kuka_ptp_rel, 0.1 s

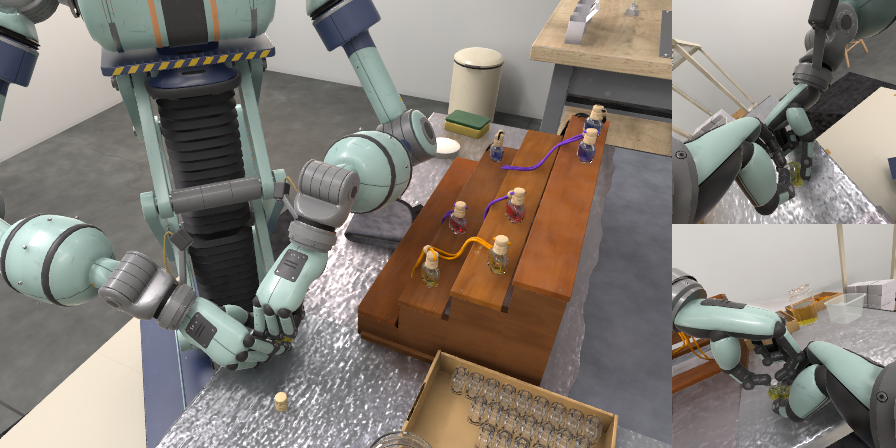R joints 27 30 -56 97 52 -29 49, 486 36 15, -17 77 -62, 98 21 0, 5, tips 16 33 124, 15 61 125, 7 45 63, -10 43 56. L joints 27 23 -42 107 38 -72 -3, 492 42 34, 1 0 -100, -64 77 0, 0, tips 18 -34 107, 19 -54 108, 6 -45 67, -10 -41 59. Torso joints 340. Camera 1019 -45 609, -77 24 -59, 31 95 -1

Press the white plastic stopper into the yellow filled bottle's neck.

R: GRIP(0.0)
L: GRIP(3.4)
L: SET_thumb({thumb_x 0.0, thumb_y 2.7, thumb_z 0.5})
L: SET_index({index_x -0.5, index_y -3.5, index_z -0.2})
